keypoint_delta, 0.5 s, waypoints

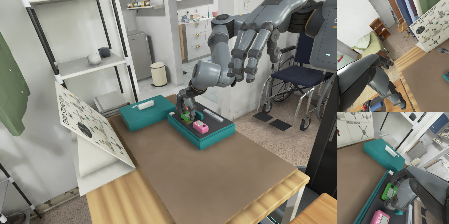R 23 414 679, 0 100 0, -49 0 87, 45, tips 17 14 124, 26 76 125, 6 76 125, -14 43 56. L 165 143 399, 0 100 0, 86 0 51, 96, tips 17 13 122, 29 -106 123, 6 -107 125, -18 -107 121. Camera 1330, -6 50 86, 99 13 0

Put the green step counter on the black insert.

R500514502493500513507500487t501516498i499492499m500491498r500500500 L500500500
